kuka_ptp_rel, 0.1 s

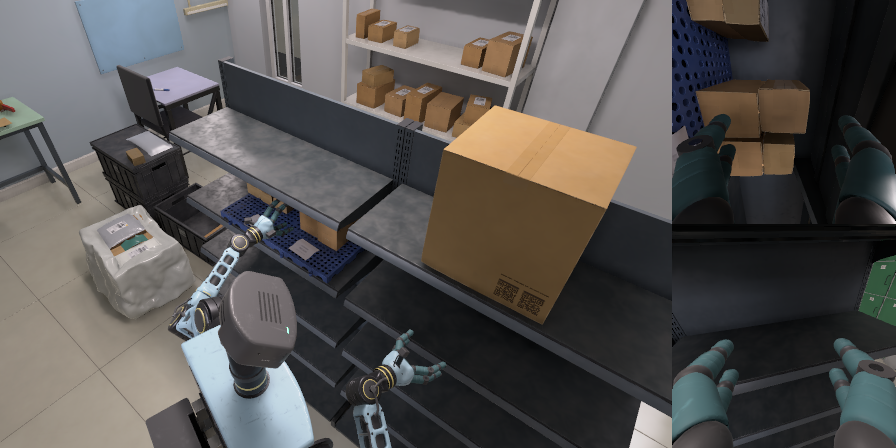R joints 20 22 -56 127 -35 -75 151, 505 -45 158, 98 5 -21, 5 -100 -4, 104, tips 18 -60 131, 19 60 132, -19 60 132, -19 -60 131. L joints -21 37 46 94 101 -22 124, 473 654 183, 97 24 2, -2 2 100, 111, tips 18 64 131, 19 -63 132, -19 -63 132, -19 63 132. Torso joints 923. Base. Camera -55 -422 1161, 44 62 -65, 82 -57 1

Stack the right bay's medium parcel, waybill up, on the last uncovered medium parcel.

R: PTP_REL {A1 -0.03, A2 0.05, A3 0.01, A4 0.06, A5 -0.01, A6 0.00, A7 0.01}
R: GRIP(104.3)
L: PTP_REL {A1 -0.94, A2 -4.81, A3 3.07, A4 3.49, A5 1.97, A6 -2.48, A7 -3.66}
L: GRIP(111.7)
